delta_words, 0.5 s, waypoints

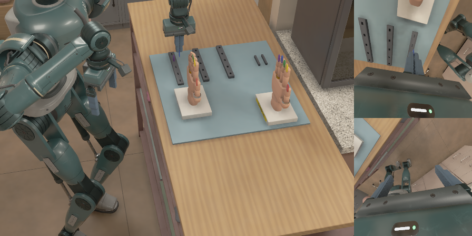R -207 996 1086, 0 100 0, -32 0 -95, 110. L 4 1179 1551, 0 100 0, -98 0 -20, 1. Base. Camera 2215, 0 70 71, 100 0 0

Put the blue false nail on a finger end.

R right 0 L right 27 up 115 near 88 tipaway 0 close 1 B500500500
